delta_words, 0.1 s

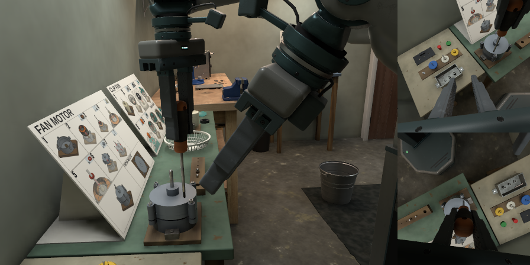R -45 163 537, -1 100 0, -59 0 -81, 32. L 18 174 357, -50 82 27, 47 0 88, 35. Base. Camera 403, -2 30 95, 100 5 0

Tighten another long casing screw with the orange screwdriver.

R right 12 down 2 ccw 36 close 10 L right 0 B500500500
